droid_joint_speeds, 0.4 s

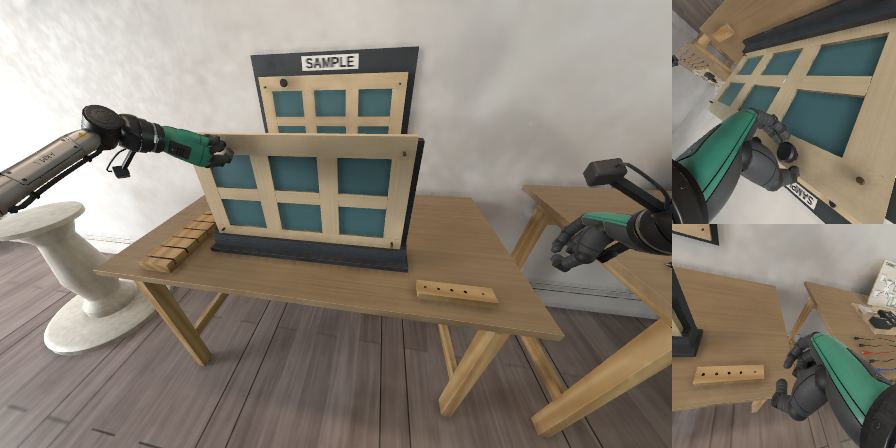R joints 37 61 -9 120 49 -87 64, 533 -312 983, 17 27 -95, 88 -47 2, 8, tips 18 30 106, 18 63 108, 7 43 74, -10 40 66, -21 39 60. L joints 93 65 -64 65 -61 50 18, 716 439 1121, 100 1 -3, 1 80 60, 43, tips 15 -18 124, 24 -76 126, 6 -75 125, -10 -41 64, -22 -40 57. Torso joints 205. Base. Head 10 24. Camera 168 16 1272, 82 16 -56, 17 -98 -3

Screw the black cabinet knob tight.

[0.00, 0.00, 0.00, 0.00, 0.00, 0.00, 0.00, 0.91, 0.000, 0.000, 0.000, 0.000, 0.000, 0.000, 0.000, 0.000, 0.000, 0.000, 0.000, 0.000, 0.000, 0.000, 0.000, -0.75, -0.11, 0.66, -0.23, 1.55, -0.17, 0.08, 0.56, 0.000, 0.000, 0.000, 0.000, 0.000, 0.000, 0.000, 0.000, 0.000, 0.000, 0.000, 0.005, 0.002, 0.000, 0.003, 0.000, 0.000, 0.000, 0.000, 0.00, 0.00]
